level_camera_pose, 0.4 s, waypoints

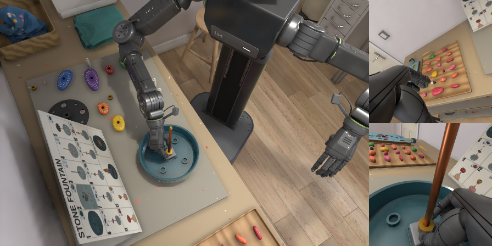R 12 1008 424, 47 87 -14, -29 0 -96, 9, tips 12 25 103, 12 56 105, 6 37 53, -8 36 48, -18 35 43. L 444 744 311, 0 100 0, 56 0 83, 81, tips 13 10 103, 18 -89 104, 3 -90 105, -11 -90 102, -24 -88 86. Base. Camera 1068, 6 88 48, 100 -7 0
R503752356547587486471500404009t500500500i500500500m500500500r500500500l500500500 L611686328500600500556500583081t500500500i500500500m500500500r500500500l500500500 B500500500

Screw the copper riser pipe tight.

R504751356525587457415498447000t502511497i502485495
